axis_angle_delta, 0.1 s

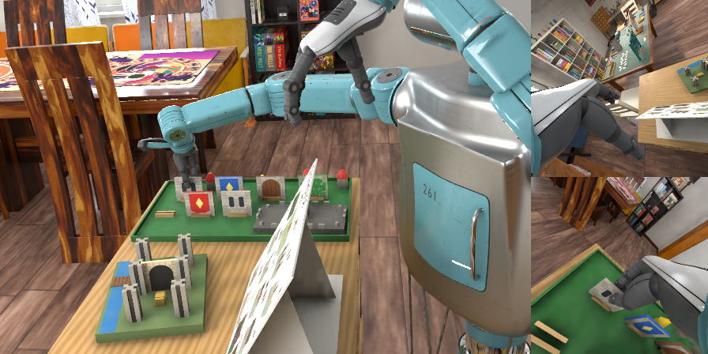R 400 -705 61, 0 0 -100, -56 -83 0, 2, tips 16 38 125, 22 55 125, 5 55 126. L 433 99 475, 0 0 -100, -100 0 0, 96, tips 15 12 123, 21 -106 124, 4 -106 125. Base. Camera 859 812 734, -38 -84 -40, -89 44 -8

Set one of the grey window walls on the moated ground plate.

right position: 0.2 0.1 2.2; rotation: 0.00 0.00 1.00 0.5; gripper: 0.0; thumb: 0.1 1.3 -0.4; index: -0.1 -0.8 -0.3; middle: 0.0 -0.5 -0.2
base: 0.0 0.0 0.0
